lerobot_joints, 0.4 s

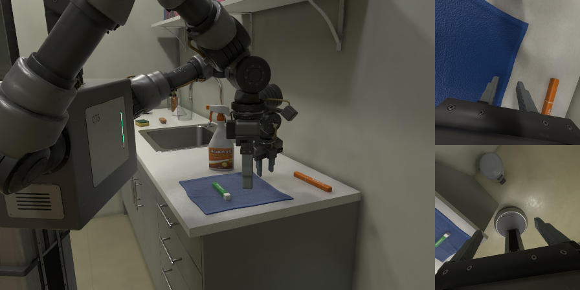R joints 146 -2 -135 109 -31 40 -161, 454 -48 1135, 0 0 -100, 0 -100 0, 110. L joints 118 39 -139 104 -71 4 89, 508 442 970, 0 31 -95, 84 51 17, 38. Torso joints 750. Base. Camera 466 -764 1392, -10 96 -26, 99 10 -2
{"right_j1.pos": 145.6, "right_j2.pos": -1.5, "right_j3.pos": -134.6, "right_j4.pos": 108.6, "right_j5.pos": -30.6, "right_j6.pos": 40.5, "right_j7.pos": -160.6, "right_grip.pos": 100, "left_j1.pos": 118.1, "left_j2.pos": 39.4, "left_j3.pos": -138.9, "left_j4.pos": 103.6, "left_j5.pos": -71.5, "left_j6.pos": 4.4, "left_j7.pos": 89.3, "left_grip.pos": 35, "t1.pos": 749.8, "forward.pos": 0.0, "left.pos": 0.0, "turn_left.pos": 0.0}

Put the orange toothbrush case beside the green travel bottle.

{"right_j1.pos": 145.4, "right_j2.pos": -1.6, "right_j3.pos": -134.7, "right_j4.pos": 108.6, "right_j5.pos": -30.6, "right_j6.pos": 40.4, "right_j7.pos": -160.6, "right_grip.pos": 100, "left_j1.pos": 110.0, "left_j2.pos": 41.8, "left_j3.pos": -132.8, "left_j4.pos": 70.8, "left_j5.pos": -69.7, "left_j6.pos": 17.4, "left_j7.pos": 59.6, "left_grip.pos": 35, "t1.pos": 750.8, "forward.pos": 0.0, "left.pos": 0.0, "turn_left.pos": 0.0}
